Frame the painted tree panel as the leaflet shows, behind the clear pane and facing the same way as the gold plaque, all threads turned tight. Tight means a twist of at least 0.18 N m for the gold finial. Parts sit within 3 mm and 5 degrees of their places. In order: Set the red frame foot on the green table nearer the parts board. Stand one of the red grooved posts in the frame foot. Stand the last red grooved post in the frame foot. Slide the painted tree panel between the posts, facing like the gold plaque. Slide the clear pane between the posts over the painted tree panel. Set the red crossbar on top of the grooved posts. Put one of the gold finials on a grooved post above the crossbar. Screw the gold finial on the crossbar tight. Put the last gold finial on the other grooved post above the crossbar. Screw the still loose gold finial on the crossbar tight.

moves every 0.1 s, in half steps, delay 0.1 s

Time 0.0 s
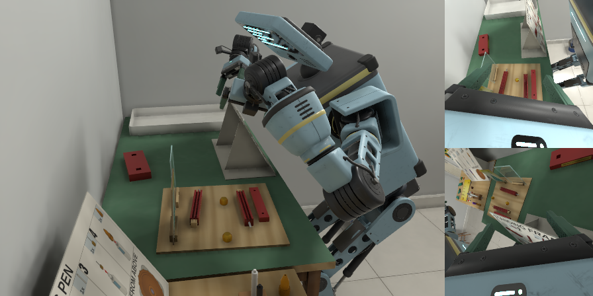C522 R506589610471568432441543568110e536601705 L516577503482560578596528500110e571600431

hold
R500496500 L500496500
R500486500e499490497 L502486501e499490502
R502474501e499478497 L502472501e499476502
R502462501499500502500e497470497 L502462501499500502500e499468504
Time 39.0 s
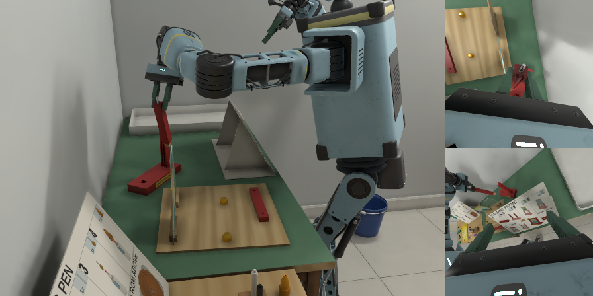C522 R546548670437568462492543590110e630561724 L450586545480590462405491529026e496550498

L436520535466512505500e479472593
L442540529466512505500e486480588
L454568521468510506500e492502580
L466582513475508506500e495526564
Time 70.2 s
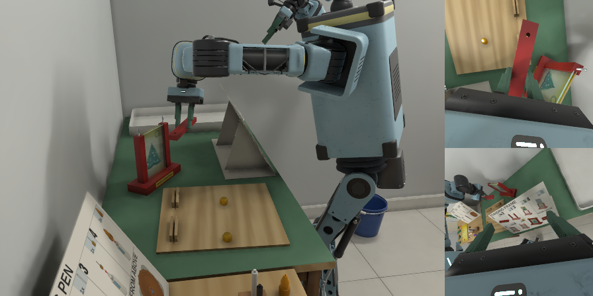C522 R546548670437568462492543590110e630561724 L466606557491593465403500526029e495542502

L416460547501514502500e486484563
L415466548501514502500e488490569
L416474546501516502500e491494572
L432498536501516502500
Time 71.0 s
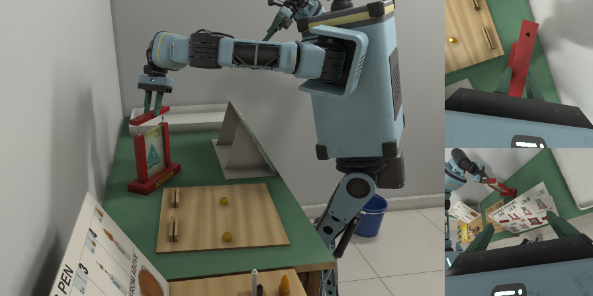C522 R546548671437568462492543590110e630561724 L440601572483593467410499543029e491541526

hold
hold
hold
L501502497
L500506500
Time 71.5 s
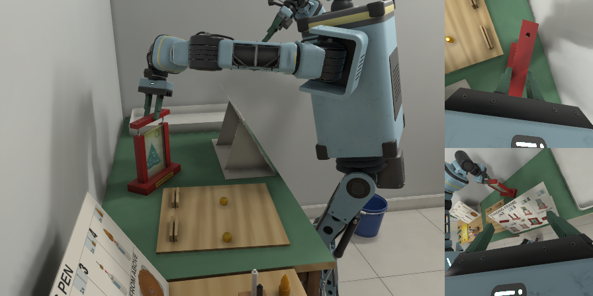C522 R546548670437567462492543590110e630561724 L439603572483593467410499543029e491543526

L500508500
L500506500
L500506500
L500508500
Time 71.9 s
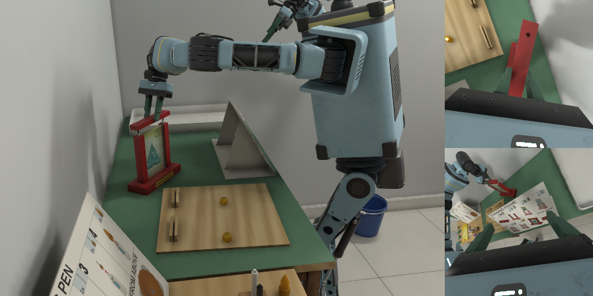C522 R546548670437567462492543590110e630561724 L439605572483593467410499543029e491543526

L500508500
L500508500
L500508500
L500508500
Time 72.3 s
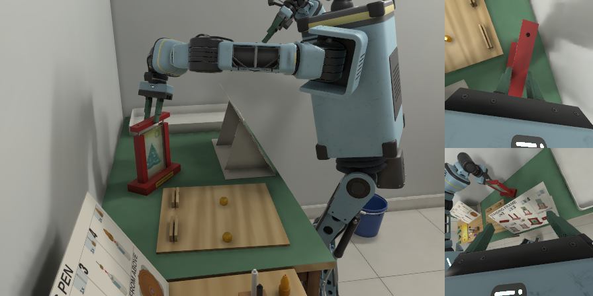C522 R546548670437567462492543590110e630561724 L439607572483593467410499543029e491544526

L500508500
L500510500
L500510500
L501510502
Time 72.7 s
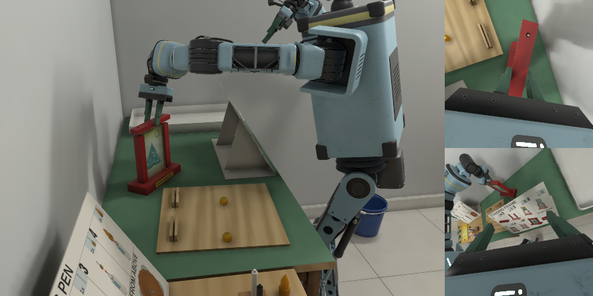C522 R546548670437567462492543590110e630561724 L439609572483593467410499543029e491545527

L501510502
L500510500
L500508500
hold
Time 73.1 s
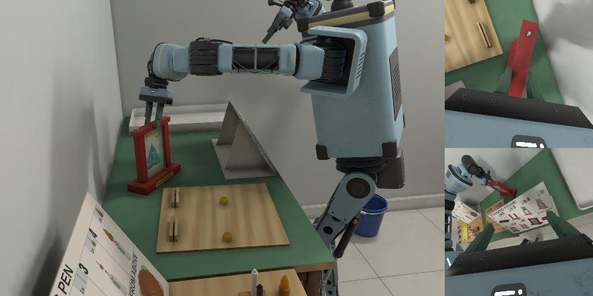C522 R546548670437567462492543590110e630561724 L439611572483593467410499543029e491546527

hold
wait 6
L500500500500498500529
hold
hold
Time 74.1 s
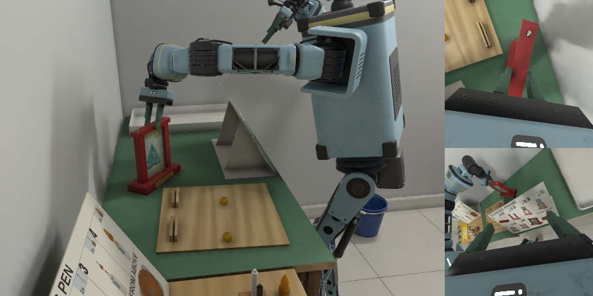C522 R546548670437567462492543590110e630561724 L439611572483593467410499543037e491547527

hold
hold
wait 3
L501480502
L503460503502500499500
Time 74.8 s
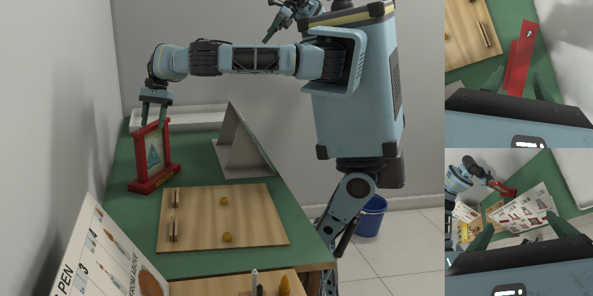C522 R546548670437567462492543590110e630561724 L439611572483593467409499542058e491547527

L514456498504490501500
L527468487507478502500
L544486473511472501500
L558504458513468500497
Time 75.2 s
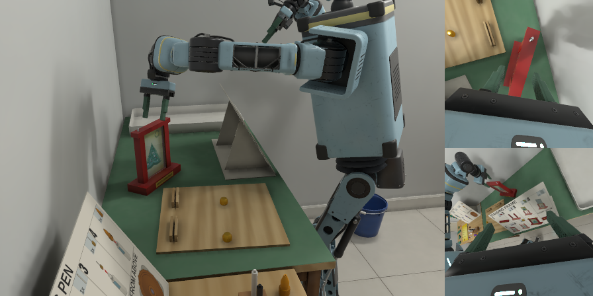C522 R546548671437567462492543590110e630561724 L443603572485594468406497535058e491543523

L566518450513466500500e514504418
L571528446513466500500e519508414
L574534443513466500500e525514412
L577542440510466499500
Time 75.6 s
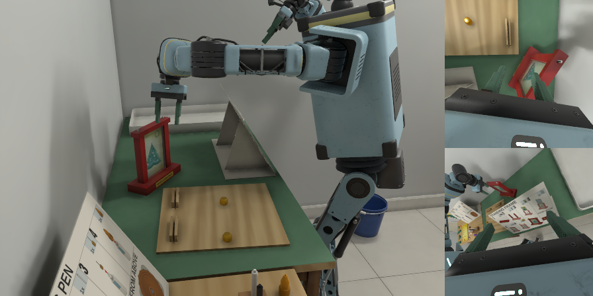C522 R546548670437567462491543590110e630561724 L456606562491596475401493511055e494544506

L575542440512468498500
L574546441512468498497
L572548442511468501500
L572550443511468501500
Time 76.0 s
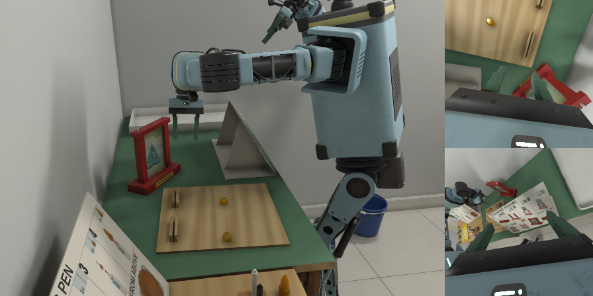C522 R546548670437567461491543590110e630561724 L473616549496598482401494485052e502549487

L570552444513468500500
L568554445513468500500
L567556447513468500500
L564560450513468500500
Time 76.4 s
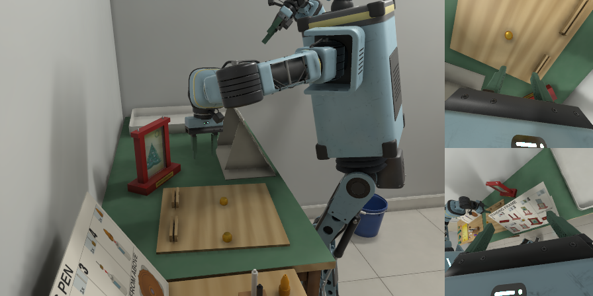C522 R546548670437567461491543590110e630561724 L488627536499600491408495462052e514553471

L556566457511468501500
L545568465511470501500
L527558479508480499500
L510546493504490499500
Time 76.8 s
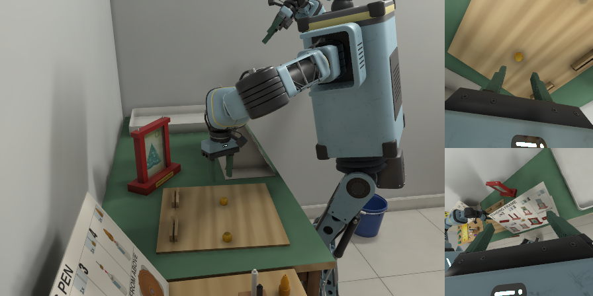C522 R546548670437567462492543590110e630561724 L500641527499600499420499440052e526554461

L502526499502496499500
hold
hold
hold
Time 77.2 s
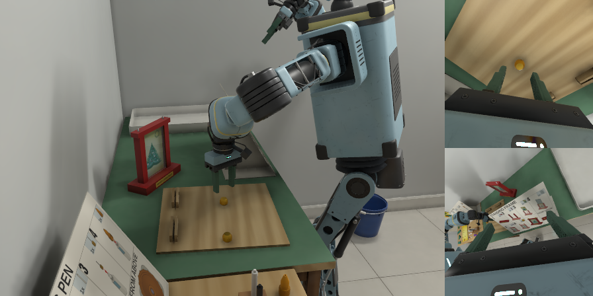C522 R546548671437567462492543590110e630561724 L502648526500600502423501436052e526556461

L499516498
L499534498498500501500
L499542498
L497540499e480508517
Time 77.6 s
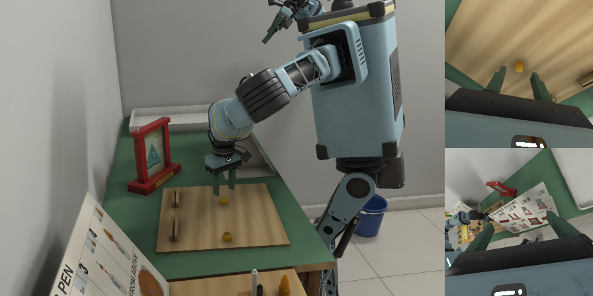C522 R546548670437567462492543590110e630561724 L502651526500600501423500436052e524557462

L500536500
L498528501
L502516499
hold
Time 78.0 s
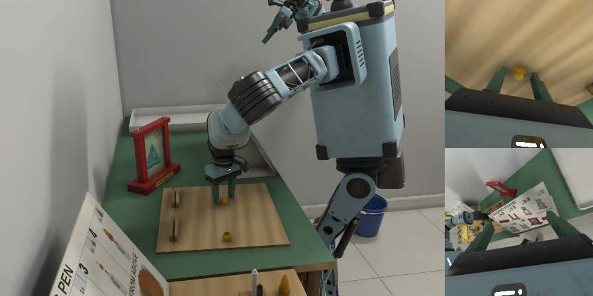C522 R546548670437567462492543590110e630561724 L502659526499600501423500437052e521559465

hold
L500500500500500500460
L500500500500500500460
L500500500500500500460
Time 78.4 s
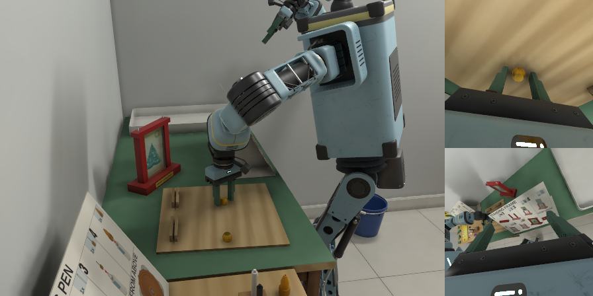C522 R546548670437567462492543590110e630561724 L502660526499600501423500436038e520559466

L500500500500500500469
hold
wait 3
L500480500500498500500
L497458503500494500500
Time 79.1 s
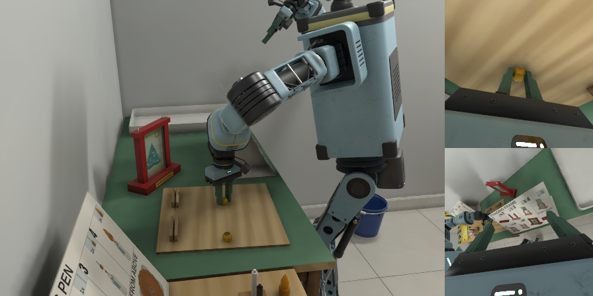C522 R546548670437567462492543590110e630561724 L502660526499600501423500436025e520559466

L483442507500484500500
L471436513500474500500
L456430520500468500500
L447428523500466500500
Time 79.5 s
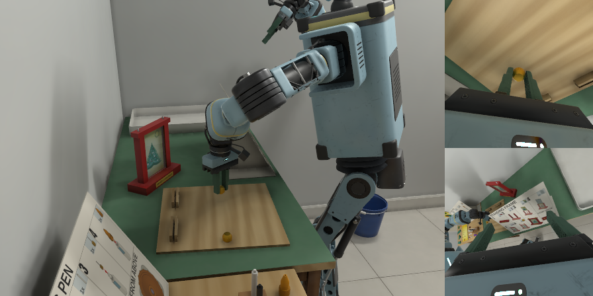C522 R546548670437567462492543590110e630561724 L498648527499600501431500428025e523556463

L440428528499464498500
L434430529499464498500
L432432530500466500500
L430432531500466500500e466480532
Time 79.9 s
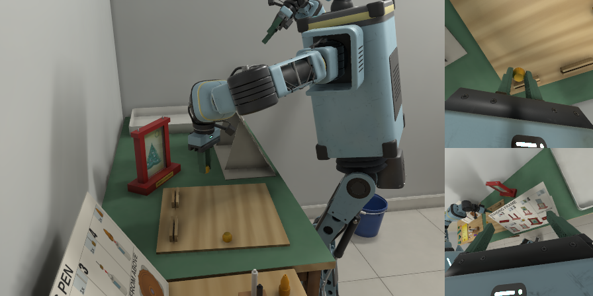C522 R546548670437567462492543590110e630561724 L485632533500600501452500412025e519554466

L428432531500464500500
L428434531500464500500
L428438531500464500500
L428438531501464502500
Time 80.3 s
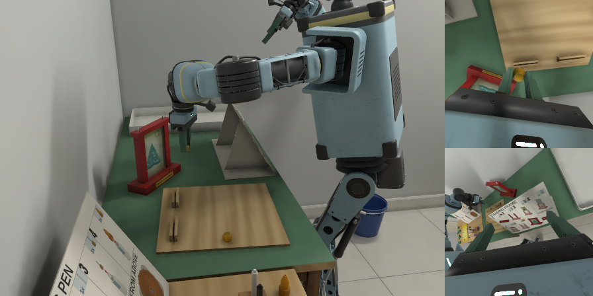C522 R546548670437567462492543590110e630561724 L470617539500600501478501403025e511550474

L428440531501466502500
L427444529498466501500
L427446529498464501500
L432452530500464500500e469476560
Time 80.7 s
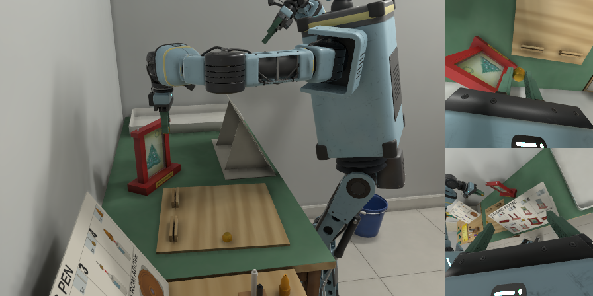C522 R546548670437568462492543590110e630561724 L454604546500600501504501400025e503547485

L436458529501466502500
L437462526501466502500
L443474524500466500500
L452488521500466500500
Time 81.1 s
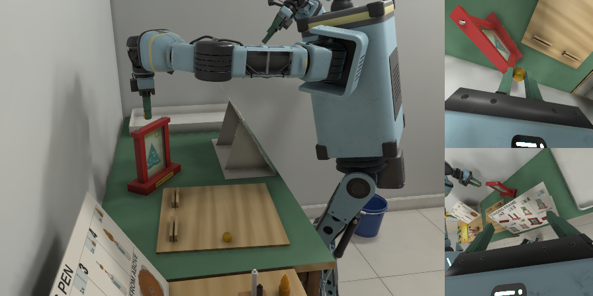C522 R546548670437568462492543590110e630561724 L440594552500600501531501405025e497542499

L467510515499472503500
L481524506499480503500
L492534502500490500500
L497534499
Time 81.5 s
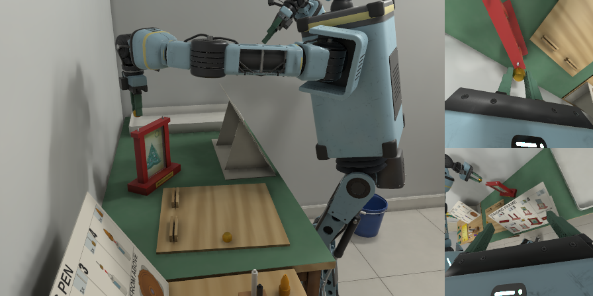C522 R546548671437568462492543590110e630561724 L432595556499600501550501414025e494543508

L500522500
L500506500501500502500
hold
hold
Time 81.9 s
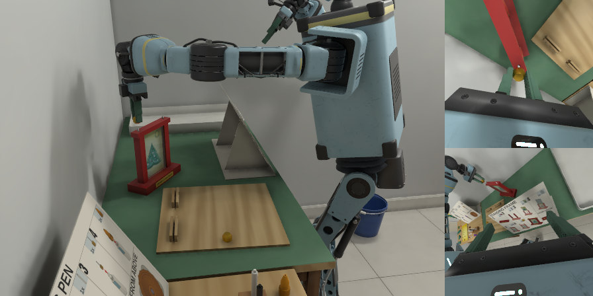C522 R546548670437567462492543590110e630561724 L431600556499600501551501414025e493545508

L500508500
L500516500499500498500
L500520500
L501516502
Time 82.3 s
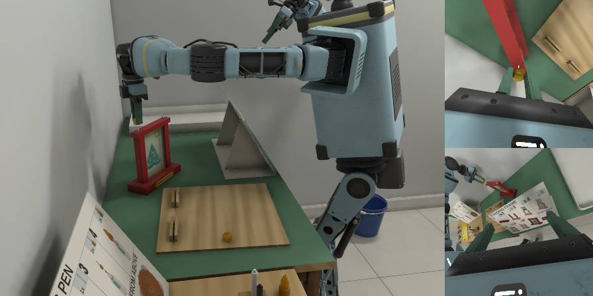C522 R546548670437567462492543590110e630561724 L432601556499600501551501414025e493546508

L501508502
L500502500
hold
hold
L500502500
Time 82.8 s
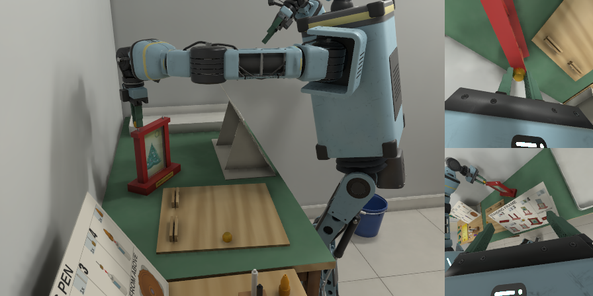C522 R546548670437567462492543590110e630561724 L432604556500600501551501414025e493547508

L500504500
L498506501
L498506501
L500506500
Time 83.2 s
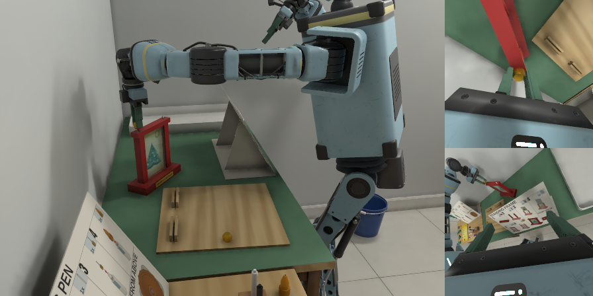C522 R546548670437567462492543590110e630561724 L431605556500600501551501414025e493547508

L500506500
L500506500
L500506500
L500506500
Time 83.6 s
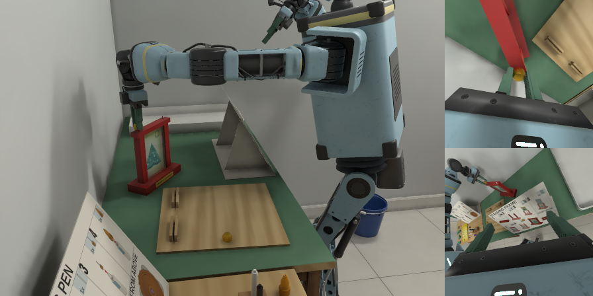C522 R546548670437567462492543590110e630561724 L431606556500600501551501414025e493548509

L500500500
hold
hold
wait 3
L500500500500542500500
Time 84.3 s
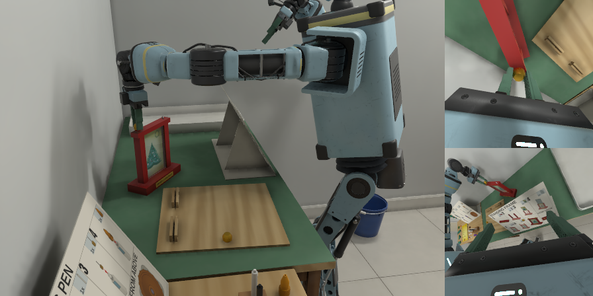C522 R546548670437567462492543590110e630561724 L431606556500600501551501414025e493548509

L500500500500584500500
L500500500500598500500
L500500500500600500500e500498500
L500500500500600500500
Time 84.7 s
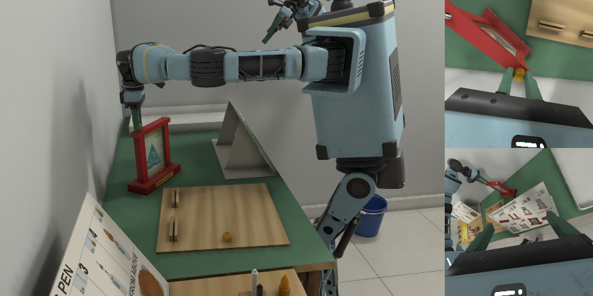C522 R546548670437567462492543590110e630561724 L431606556500600501495501400025e493549509

L500500500500600500500
L500500500500602500500
L500500500502602499500e500496500
L500500500502600499500
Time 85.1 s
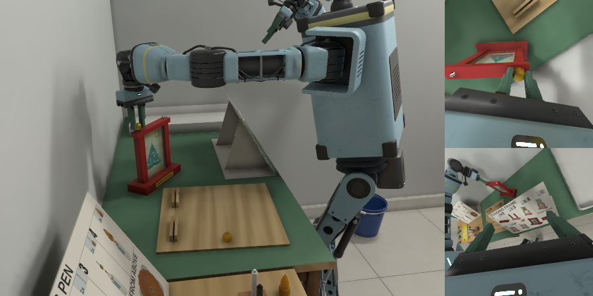C522 R546548670437567462492543590110e630561724 L431606556500600500427500432025e493549509

L501500502500600500500
L501500502500600500500
L500500500502602499500
L500500500502602499500e500496500
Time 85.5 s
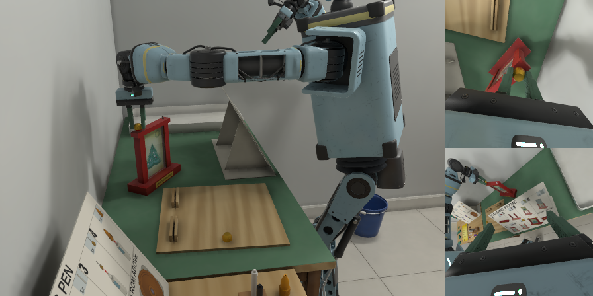C522 R546548670437567462492543590110e630561724 L431606556500600500400500500025e493549509

L500500500500600500500
L500500500500600500500
L500500500500602500500
L500500500500600500500e500498500
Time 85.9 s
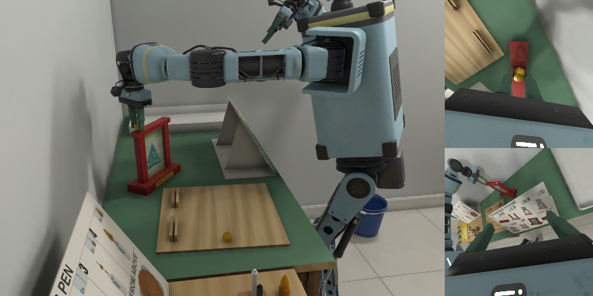C522 R546548670437567462492543590110e630561724 L431606556500600501428499570025e493549509

L500500500500600500500
L500500500500602500500
L500500500500600500500
L500500500502600499500e501496497
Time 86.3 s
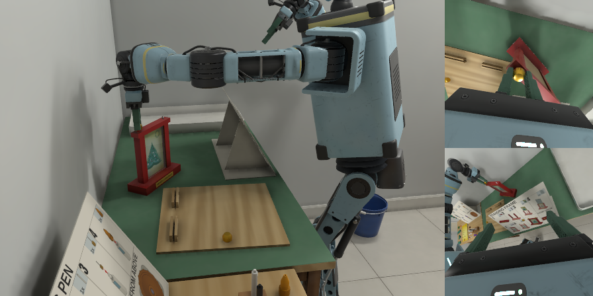C522 R546548670437567462492543590110e630561724 L431606556500600500496500600025e493550509

L502500499502588499510
L500500500500514500509
L500500500500432500500
L500500500500396500500
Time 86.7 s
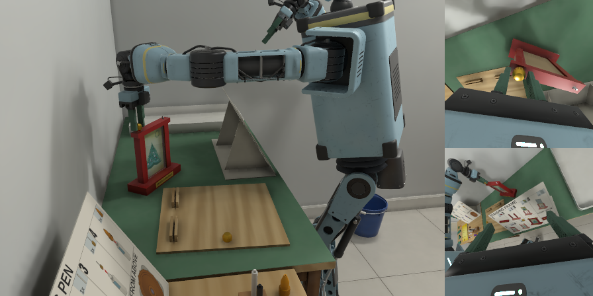C522 R546548670437567462492543590110e630561724 L431606556500600501527500596034e493549509

L500500500500390500500e500496500
L500500500500390500500
L500500500500390500500
L502502499499390498500e501498502
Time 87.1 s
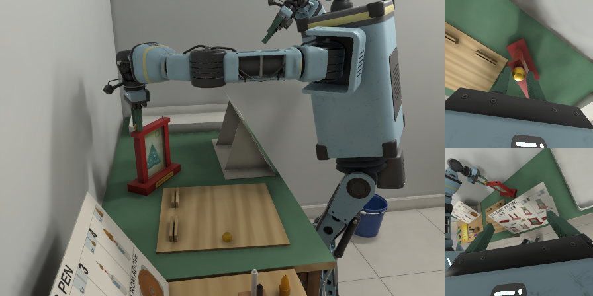C522 R546548670437567462491543590110e630561724 L431606556500600501447499585034e493549508

L500500500497390499500
L498498501498390501500
L500502500500390500500
L500500500500390500500e499496498
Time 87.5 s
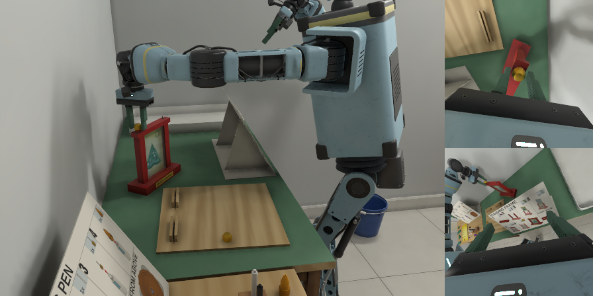C522 R546548671437568462492543590110e630561724 L431607556500600500402500518034e493549509

L500500500500390500500
L500500500500390500500
L500500500500390500500e500496500
L500500500499390498500
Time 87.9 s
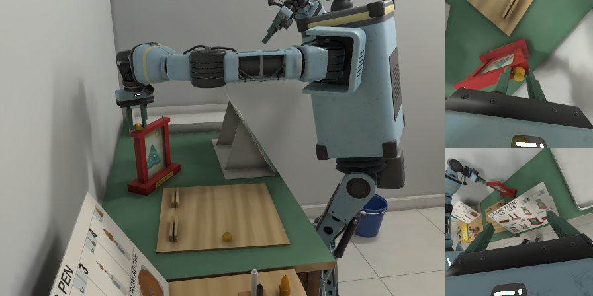C522 R546548670437567462492543590110e630561724 L431607556499600501421500439034e493549508

L500498500500390500500
L500500500500390500500
L502500499500390500500e499496498
L500500500500390500500
